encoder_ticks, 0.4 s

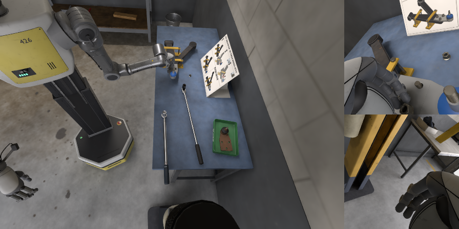R joints 43 69 -87 134 8 -63 90, 486 -227 193, 0 0 -100, 99 17 0, 43, tips 14 21 134, 25 81 135, 7 80 136, -11 81 131. L joints -14 4 73 105 -8 -77 42, -15 724 96, 2 -1 -100, 42 -91 1, 23, tips 15 -31 134, 26 -70 135, 6 -70 135, -11 -44 68. Torso joints 921. Base. Camera 826 249 1025, -42 28 -87, 45 89 7
2539,2836,1062,3571,2138,1336,3067,43,14,21,134,25,81,135,7,80,136,-11,81,131,1886,2096,2878,3245,1953,1169,2521,23,15,-31,134,26,-70,135,6,-70,135,-11,-44,68,921,0,0,2048

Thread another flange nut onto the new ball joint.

2538,2836,1062,3572,2136,1336,3068,43,14,20,135,25,80,135,7,80,136,-11,81,131,2088,2207,2996,3043,1608,947,2953,23,15,-31,133,26,-70,135,7,-71,135,-11,-43,71,921,0,0,2048
